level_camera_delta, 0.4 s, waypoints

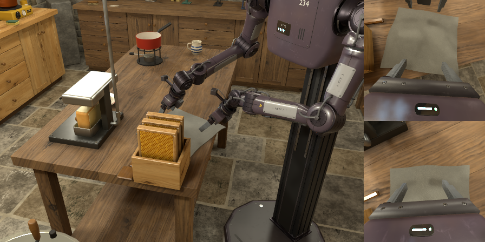R -74 780 1330, -38 89 25, 56 0 83, 93. L 112 774 1224, -53 77 34, 54 0 84, 93. Camera 1681, 0 53 85, 100 0 0

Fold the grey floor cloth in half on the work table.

R479495524504497505500 L493500502500500500500
